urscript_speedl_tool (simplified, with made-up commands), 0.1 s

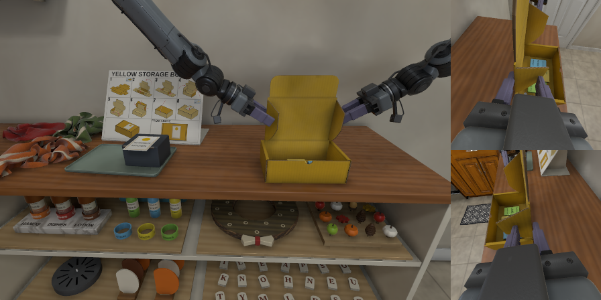R 359 218 732, -84 53 7, 2 -10 99, 30. L 130 221 730, 84 54 3, -3 10 -99, 46. Base. Camera 383, 0 41 91, 100 1 0

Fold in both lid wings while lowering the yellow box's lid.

right: speedl(in_tool([0.000, 0.000, 0.000, 0.00, 0.00, 0.00]), a=5)
right: rq_move(174)
left: speedl(in_tool([0.029, 0.002, 0.045, 0.00, 0.00, 0.00]), a=5)
left: rq_move(131)
set_base([0.000, 0.000, 0.00])
